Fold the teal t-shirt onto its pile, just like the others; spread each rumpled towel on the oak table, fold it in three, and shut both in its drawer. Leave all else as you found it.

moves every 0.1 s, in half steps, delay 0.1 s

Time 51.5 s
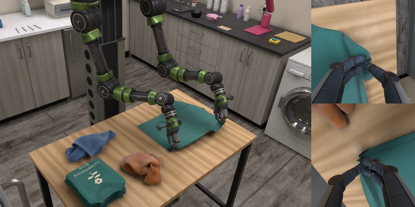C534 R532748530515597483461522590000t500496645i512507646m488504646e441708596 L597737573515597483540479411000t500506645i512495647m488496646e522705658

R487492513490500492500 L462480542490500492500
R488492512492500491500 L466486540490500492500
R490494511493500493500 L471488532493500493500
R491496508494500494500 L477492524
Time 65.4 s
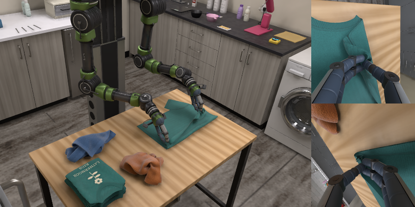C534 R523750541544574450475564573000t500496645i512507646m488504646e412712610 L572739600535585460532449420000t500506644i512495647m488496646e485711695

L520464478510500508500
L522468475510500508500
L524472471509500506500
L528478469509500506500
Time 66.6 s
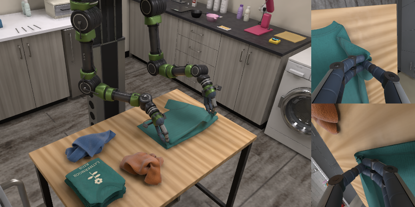C534 R523750541544574450475564573000t500496645i512507646m488504646e412712610 L587732584523593473537466414000t500506645i512495647m488496646e508711672

L536522459506500506500
L532522464506500506500
L526522470505500504500
L520518476505500504500
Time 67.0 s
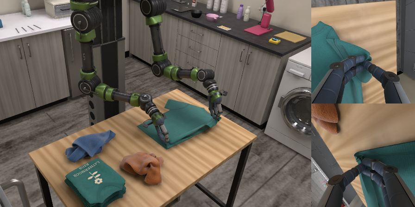C534 R523750541544574450475564573000t500496645i512507646m488504646e412712610 L592736577520595477538470413000t500506645i512495647m488496646e515709665

L512514485505500504500
L504508495
L493502507499500498500
L484494517495500496500
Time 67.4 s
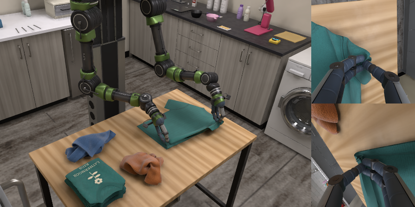C534 R523750541544574450475564573000t500496645i512507646m488504646e412712610 L595739574518596479539474412000t500506645i512495647m488496646e519707662

L475488527493500493500
L470484535490500492500
L464482541490500492500
L461484543490500492500
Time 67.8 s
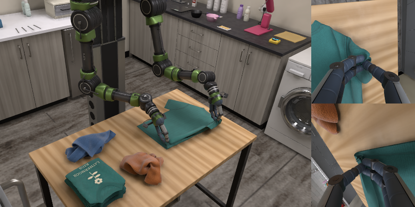C534 R523750541545574450476564573000t500496645i512507646m488504646e412712610 L592738577521595476538470413000t500506645i512495647m488496646e515709666

L459486544489500490500
L461490543488500488500
L462496542487500487500
L464502541487500487500
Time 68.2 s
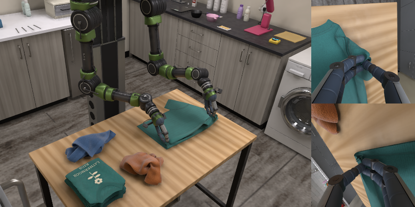C534 R523750541545574450475564573000t500496645i512507646m488504646e412712610 L586735584526592471537463415000t500506645i512495647m488496646e506711675

L467508537485500488500
L468512536485500488500
L469516533485500488500
L471520532485500488500
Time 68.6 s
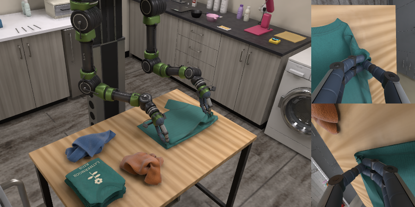C534 R523750541545574450476564573000t500496645i512507646m488504646e412712610 L581736590532588464534454418000t500506644i512495647m488496646e497712684

L472524531487500487500
L474526530488500488500
L476530529489500490500
L476532526489500490500
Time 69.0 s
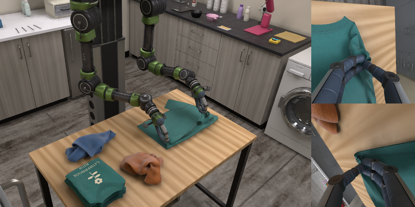C534 R523750541545574450476564573000t500496645i512507646m488504646e412712610 L577740594537582458530446421000t500506644i512495647m488496646e489712691

L480532524490500492500
L480532522490498492500
L482530520493500493500
L483528518493500493500
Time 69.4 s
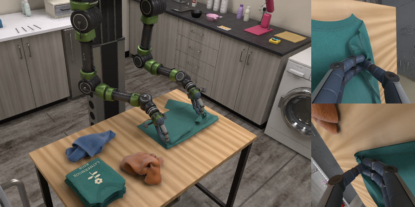C534 R523750541545574450475564573000t500496645i512507646m488504646e412712610 L574745598541578453527440425000t500506644i512495647m488496646e484711697

L484524517494500494500
L488520515494500494500
L488518512
L490514511
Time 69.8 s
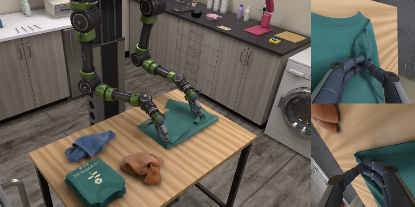C534 R523750541545574450475564573000t500496645i512507646m488504646e412712610 L572749600544575450525437427000t500506644i512495647m488496646e480710700

L493508507499500498500
hold
hold
hold
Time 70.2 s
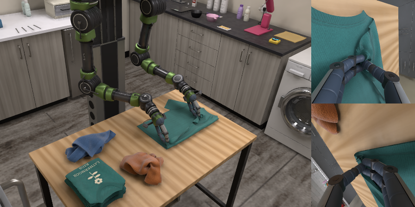C534 R523750541545574450475564573000t500496645i512507646m488504646e412712610 L571751602545574450525436427000t500506644i512495647m488496646e479709701

hold
R495500503t500529480m500476486 L498498504t500471481
R491500505t500519487i500485491m500486491 L494498506t500481488i500516491m500514492
R491500508t500497497i500502498m500504498 L491498508t500502497i500497497m500495498
R490498511t500482501i500515500m500517500 L490498511t500517501i500484500m500482500
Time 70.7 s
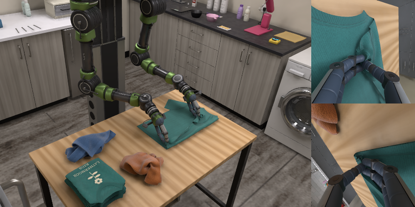C534 R522751541544575450475564573000t500496644i512507646m488505646e412712610 L570751602545574450525436427000t500506644i512495646m488496646e479709701

R490498511t500478502i500517501m500520501 L490498511t500520502i500481501m500480501
R492498510t500480503i500516502m500518502 L492496510t500519503i500482502m500481502
R493498507t500491501i500508501m500508501 L493496507t500508501i500492501m500492501
R493496507t500498500 L493496507t500502500i500498500m500495501
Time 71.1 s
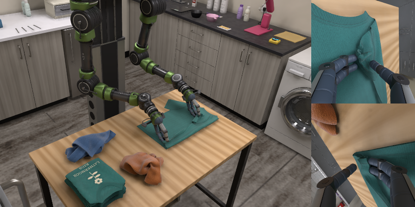C534 R521750543545574450476564573029t500475646i512521646m488523646e411712611 L569750603545574450524436427029t500524646i512477647m488479646e477709702

R493496507t500501500i500503500m500499500 L493496507t500499500m500496501
R491494508 L493494507
R490492511i500503500 L490492511m500496501
R488490512 L488490512
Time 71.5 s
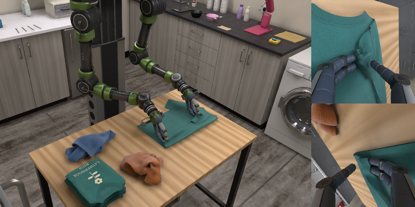C534 R520750544544575450475564573030t500475646i512523646m488523647e409712611 L568750604545574450525436427031t500525646i512476647m488477647e476708703

R486490516i500501500 L486490516m500497500
R484488519i500499500 L484488519m500499500
R479488523 L480488522m500501500
R476486526 L478486525m500502500
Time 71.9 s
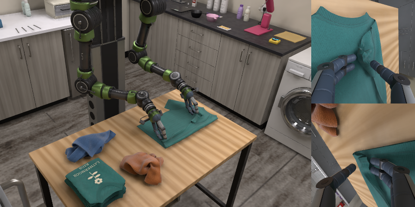C534 R518748546545574450476564573031t500475646i512524646m488523647e407712612 L566748607545574450525436427032t500524646i512476647m488474647e474707705

R473484528 L475484527
R472484531 L474484530
R474484530 L475486527
R476488526 L479488523
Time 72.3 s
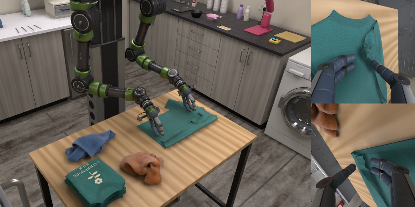C534 R514746551545574450476564573030t500475646i512523646m488523647e402711613 L563746611545574450525436427031t500524646i512476647m488476647e470705708

L486490516
R491496508
hold
L498500501
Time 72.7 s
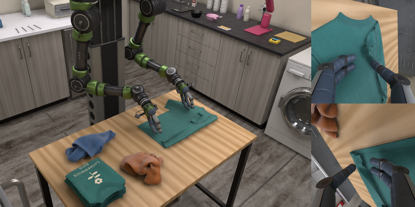C534 R512745553545574450476564573030t500475646i512523646m488523647e399711613 L560745613545574450524436427031t500524646i512476647m488476647e467704710

hold
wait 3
R501498502501500502500t500492500i500509500m500509500 L502498499501500502500t500508500i500492500m500492500
R504496502504502502500t500483500i500517500m500517500 L505496497502500503500t500517500i500484500m500484500
R507494503508502505500t500476500i500524500m500524500 L509494495506500506500t500524500i500476500m500476500
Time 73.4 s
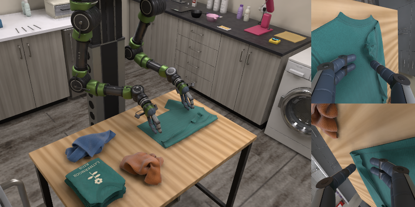C534 R512745553544575450475563573032t500474646i512524646m488524647e399711613 L560745613545574450525436427033t500525646i512476647m488475647e467704710

R509494504510502508500t500476500i500524500m500524500 L512492493510500508500t500524500i500476500m500476500
R511492503514502510500 L515492491514500510500m500483499
R514492503515502512500 L518492491515500512500m500491499
R514492503517502513500 L518492491516500514500
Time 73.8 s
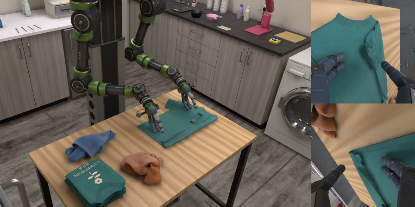C534 R513744554541578453474559576084t500448646i512550647m488550647e401711612 L562744612542578453527440425084t500551646i512450647m488450647e469705708

R513492502517502513500 L521492492517498516500
R513492502517502513500 L518492491517498516500
R513492502516502514500 L518494491517498516500
R514494501516504514500 L518494491516498514500
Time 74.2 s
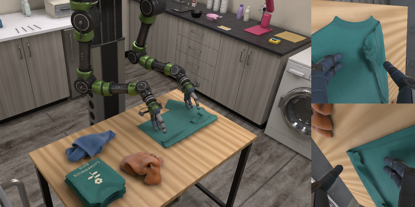C534 R515743554535585460471550582090t500446646i512553647m488553647e407712611 L565743611535585460531449420090t500554646i512447647m488447647e475708703

R513494499517504513500 L517494490516500514500
R512496497517502513500 L517494490516500514500
R512496497517502513500 L517496490517500516500
R511496498517502516500 L515496491517500516500
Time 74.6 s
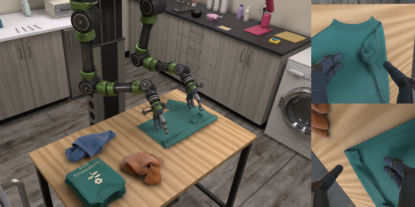C534 R517743554528591468470540586090t500446646i512553647m488553647e414712610 L568743609529590468535459416090t500554646i512447647m488447647e481710698

R512496497516502514500 L514496489517500516500
R511496495517502513500 L514496489516500514500
R510496496517502513500 L514496489517500513500
R510496494517502513500 L512496488516500514500
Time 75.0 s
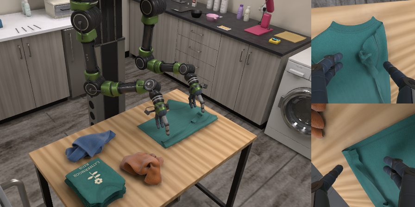C534 R519743553520595476468530590090t500446646i512553647m488553647e421712608 L570743607521595476538470413090t500554646i512447647m488447647e488712692

R509498495516504514500 L512496488517500516500
R509498492516504514500 L512498488516500514500
R510500494516502514500 L513498487516498514500
R511504491517502513500 L513504487516500514500
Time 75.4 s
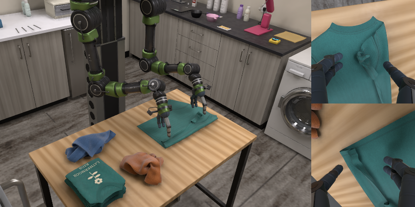C534 R521743553513598485467519593090t500446646i512553647m488553647e428712605 L572742606513598485540481411090t500554646i512447647m488447647e495712685

R510510489516500514500 L512510485516500514500
R510518486515500512500 L512518485516500514500
R509522488515500512500 L510522486515500512500
R506524491514500510500 L506524491512500509500
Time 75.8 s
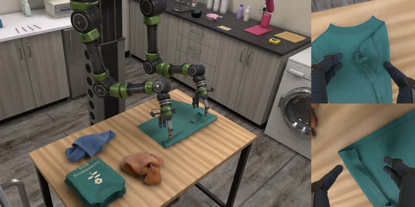C534 R522744551505600493467508594090t500446646i512553647m488553647e435710602 L574744604506600493542492409090t500554646i512447647m488447647e502712679

R502522496510500508500 L502522496509500506500
R497520502 L496522505
R493518507 L492520510504500502500
R490516511 L488516515
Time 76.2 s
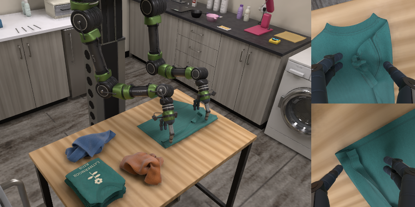C534 R523748550500600499467501594090t500446646i512553647m488553647e439709600 L575748603501600499542499409090t500554646i512447647m488447647e505712676

R488512512 L484510517
R487508513 L481506519
R485504514 L479504523
R484502517 L477502524
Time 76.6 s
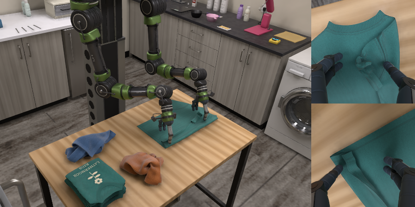C534 R522750552500600500467500594090t500446646i512553647m488553647e437710601 L573750605500600500542500409090t500554646i512447647m488447647e503712678

R483502518 L475500527
R481502519 L473500528
R480502522 L472500531
R480500522 L471500532
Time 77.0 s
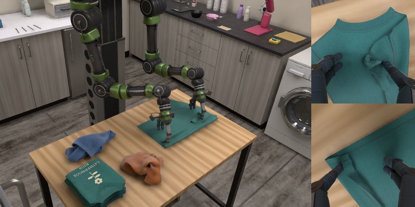C534 R519751554500600500467500594090t500446646i512553647m488553647e434710602 L570751609501600500542500409090t500554646i512447647m488447647e499712682

R479500523 L471500532
R479500523 L471500532
R480500522 L472500531
R480500522 L473500528
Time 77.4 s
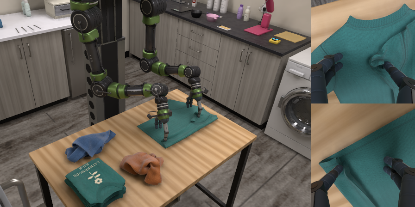C534 R516751558500600500467501594090t500445646i512553647m488553647e431711604 L565751614501600500542500409090t500554646i512447647m488447647e495712686

R480502522 L473500528
R480500522 L473500528
R480500522 L473500528
R480502522 L473500528
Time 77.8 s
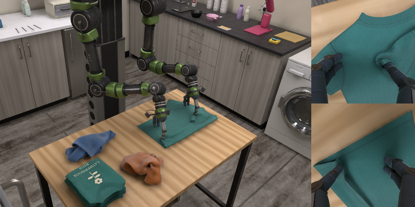C534 R514751561500600500467501594090t500445646i512553647m488553647e427712605 L561751618500600500542500409090t500554646i512447647m488447647e490712690

R482500520 L473500528
R481500519 L473500528
R479500520 L476500529
R479500520 L476500529
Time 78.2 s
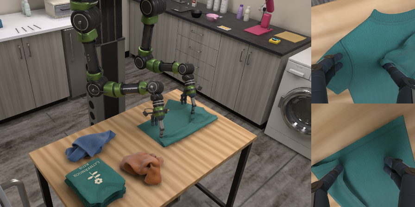C534 R511752564500600500467501594090t500445646i512553647m488553647e424712607 L557751623501600500542500409090t500554646i512447647m488447647e485711694

R480500522 L476500529
R480500522 L475500527
R482500520 L475500525
R486500516 L479500520
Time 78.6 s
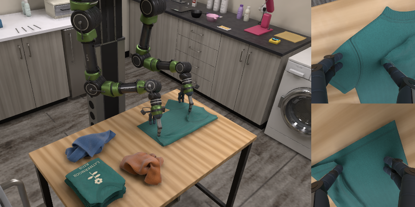C534 R508752567500600500467501594090t500445646i512553647m488553647e420712608 L554751627500600500542500409090t500555646i512447647m488447647e481710698

R488500512 L484500517
hold
hold
hold
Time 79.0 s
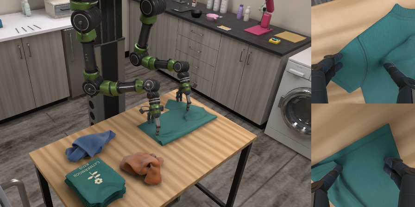C534 R506752569500600500467500594090t500445646i512553647m488553647e418712608 L551752630500600500542500409090t500555646i512447647m488447647e478709700

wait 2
R498496501t500507500i500492500m500492500 L500496500t500492500i500507500m500509500
R500492500t500511500i500488500m500488500 L502492496t500489500i500511500m500512500
R502488499t500511500i500488500 L505486492t500489500i500511500m500512500
R502484496t500511500i500488500m500488500 L506482491t500489500i500511500m500512500
